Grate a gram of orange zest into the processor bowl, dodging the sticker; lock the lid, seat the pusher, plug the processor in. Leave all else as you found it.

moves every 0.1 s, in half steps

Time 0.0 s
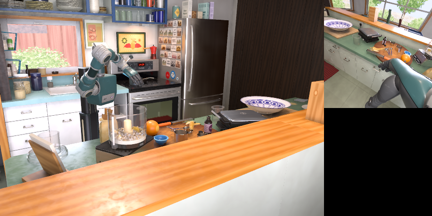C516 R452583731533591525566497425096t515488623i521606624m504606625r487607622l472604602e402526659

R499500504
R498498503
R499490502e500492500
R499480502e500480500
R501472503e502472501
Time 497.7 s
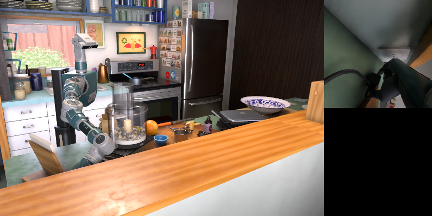C516 R409641461432573500501500400023t515519625i514571625m506544564r490543557l478541552e388586548

hold
hold
hold
hold
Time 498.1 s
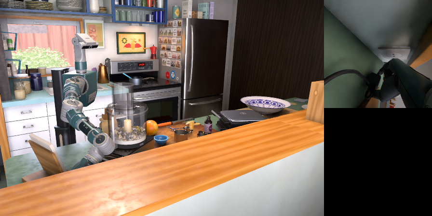C516 R409641461432573500501500400023t515519625i514571625m506544564r490543557l478541552e388586548

hold
hold
hold
hold
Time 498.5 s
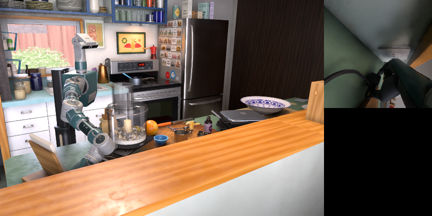C516 R409641461432573500501500400023t515519625i514571625m506544564r490543557l478541552e388586548

hold
hold
hold
hold
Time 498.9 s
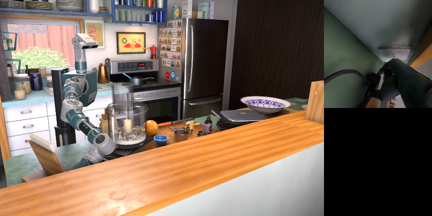C516 R409641461432573500501500400023t515519625i514571625m506544564r490543557l478541552e388586548

hold
hold
hold
hold
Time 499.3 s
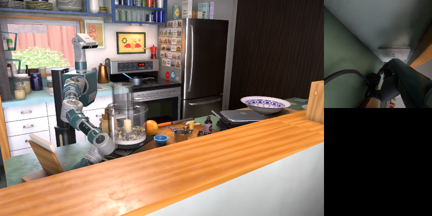C516 R409641461432573500501500400023t515519625i514571625m506544564r490543557l478541552e388586548

hold
hold
hold
hold
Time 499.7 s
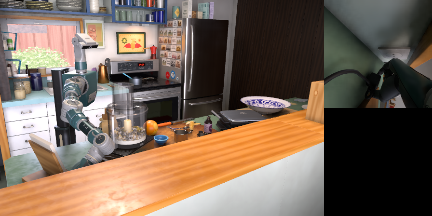C516 R409641461432573500501500400023t515519625i514571625m506544564r490543557l478541552e388586548

hold
hold
hold
hold
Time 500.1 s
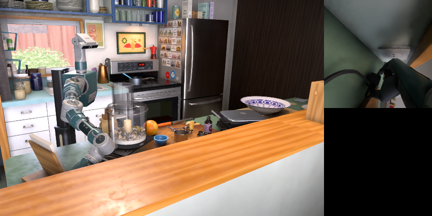C516 R409641461432573500501500400023t515519625i514571625m506544564r490543557l478541552e388586548

hold
hold
hold
hold
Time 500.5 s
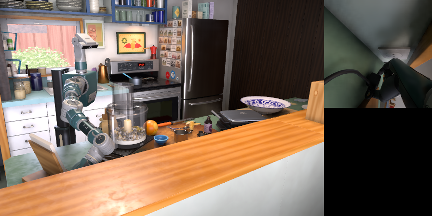C516 R409641461432573500501500400023t515519625i514571625m506544564r490543557l478541552e388586548

hold
hold
hold
hold
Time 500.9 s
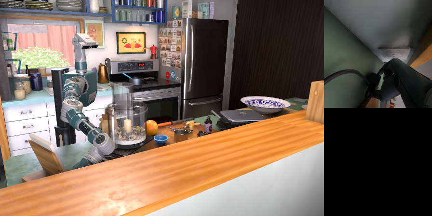C516 R409641461432573500501500400023t515519625i514571625m506544564r490543557l478541552e388586548

hold
hold
hold
hold
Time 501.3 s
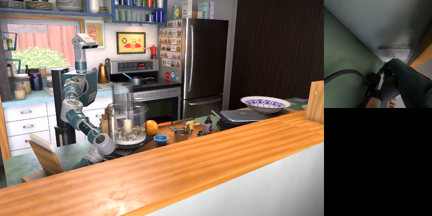C516 R409641461432573500501500400023t515519625i514571625m506544564r490543557l478541552e388586548

hold
hold
hold
hold
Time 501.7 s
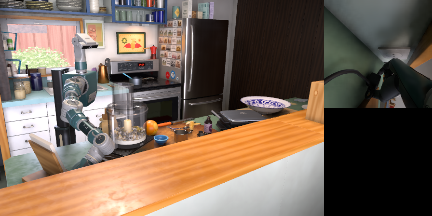C516 R409641461432573500501500400023t515519625i514571625m506544564r490543557l478541552e388586548

hold
hold
hold
hold
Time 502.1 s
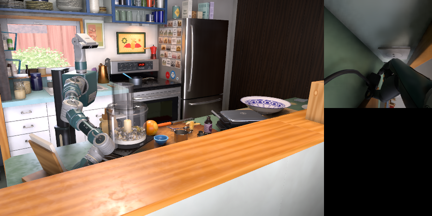C516 R409641461432573500501500400023t515519625i514571625m506544564r490543557l478541552e388586548

hold
hold
Rt502507499
hold
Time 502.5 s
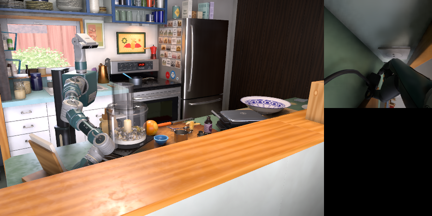C516 R409641461432573500501500400023t515519625i514571625m506544564r490543557l478541552e388586548

hold
hold
hold
hold
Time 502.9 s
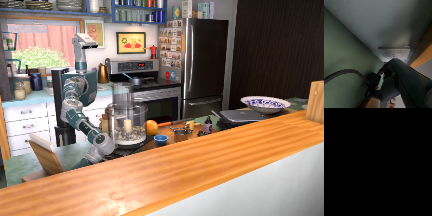C516 R409641461432573500501500400023t515519625i514571625m506544564r490543557l478541552e388586548

hold
hold
hold
hold
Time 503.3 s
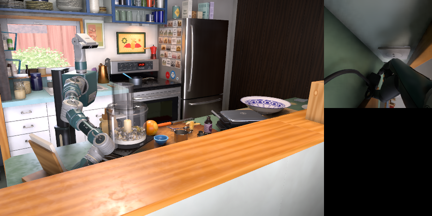C516 R409641461432573500501500400023t515519625i514571625m506544564r490543557l478541552e388586548

hold
hold
hold
hold
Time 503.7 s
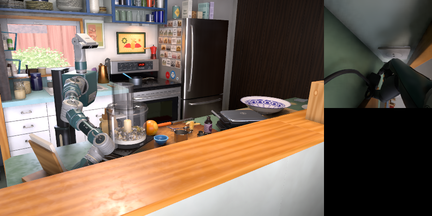C516 R409641461432573500501500400023t515519625i514571625m506544564r490543557l478541552e388586548

hold
hold
hold
hold
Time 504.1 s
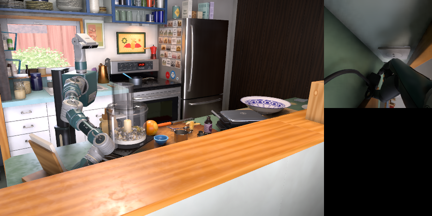C516 R409641461432573500501500400023t515519625i514571625m506544564r490543557l478541552e388586548

hold
hold
Rt501510498i502491498r500500501l500500501
Rt501519495i503482495m500500501
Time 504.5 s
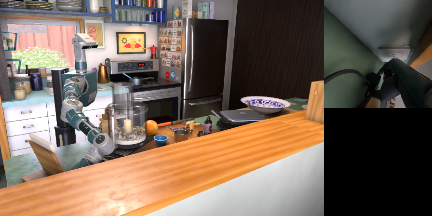C516 R409641461432573500501500400023t515519624i515571625m506544564r490543557l478541552e388586548

Rt503529491i505472490
R494498506502498501500t502530491i504472490m500500499r500500499
R491496503506488509500i504471490l500500499
R487494501511478517500
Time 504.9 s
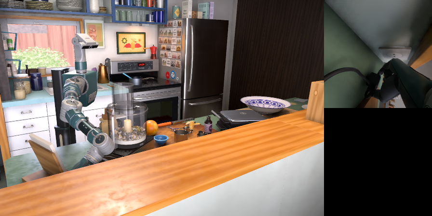C516 R409641461430571499505503400022t516521624i514570625m506544564r490542557l478541552e387586548

R487492501514474522500m500501499r500501499
R487492501514474522500
R487492501514472522500
R487492501514472522500
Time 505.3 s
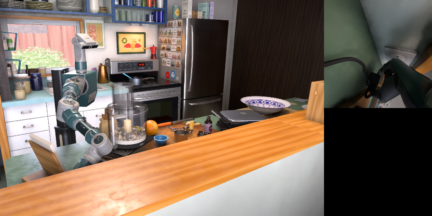C516 R406640460420559491523516404022t516521624i515570625m506545563r490543556l478541551e383585547

R489494502514472522500
R491494503512472522500
R492494504512470522500
R492494502513470521500t502531491i504469489l500501499
